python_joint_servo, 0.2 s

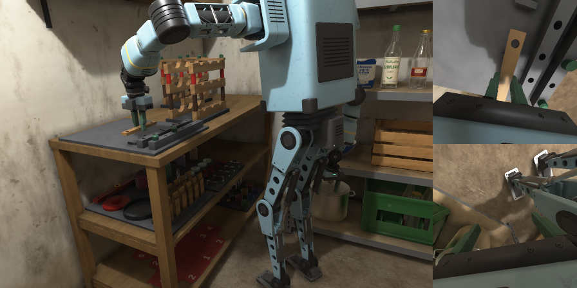R joints -10 17 -45 39 -162 8 -132, -26 -262 432, 6 13 -99, 31 94 14, 110. L joints 84 96 -103 99 87 -62 -60, 272 601 905, 1 0 -100, -90 -44 -1, 23. Torso joints 516. Base. Camera -734 999 1172, 76 -57 -32, -61 -79 -4
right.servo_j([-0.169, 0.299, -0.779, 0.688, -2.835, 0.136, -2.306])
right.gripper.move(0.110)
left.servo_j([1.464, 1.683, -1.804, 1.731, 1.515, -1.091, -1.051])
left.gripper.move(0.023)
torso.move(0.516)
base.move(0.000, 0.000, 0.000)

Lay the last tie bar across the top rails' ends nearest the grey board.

right.servo_j([-0.168, 0.299, -0.781, 0.688, -2.833, 0.137, -2.306])
left.servo_j([1.505, 1.703, -1.698, 1.820, 1.516, -1.247, -0.873])
left.gripper.move(0.001)
